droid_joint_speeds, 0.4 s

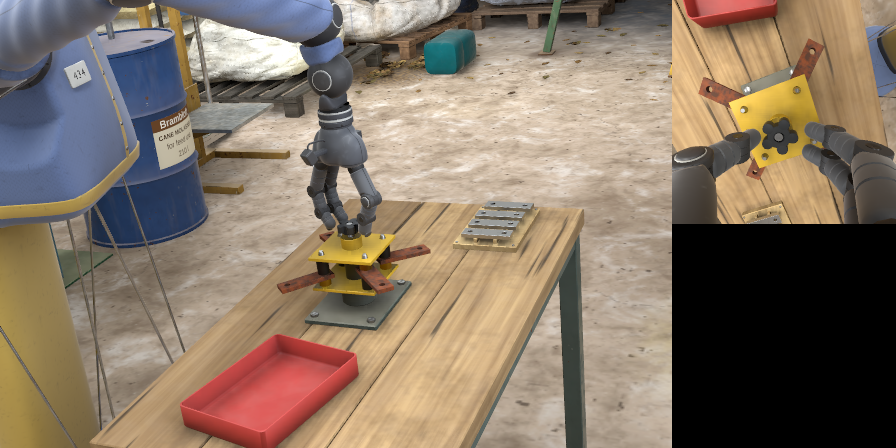R joints 116 39 -124 118 -66 9 25, 676 -212 166, 0 0 -100, -77 63 0, 52, tips 0 -40 177, 15 35 178, -15 34 178. Torso joints 730. Base. Camera 975 -1810 816, -18 91 -37, 98 15 -12

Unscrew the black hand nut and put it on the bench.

[0.00, 0.01, 0.00, -0.01, -0.01, 0.01, -0.02, 0.68, 0.000, 0.010, -0.001, 0.000, 0.000, 0.000, 0.000, 0.000, 0.000, 0.000, 0.000, 0.000, 0.000]
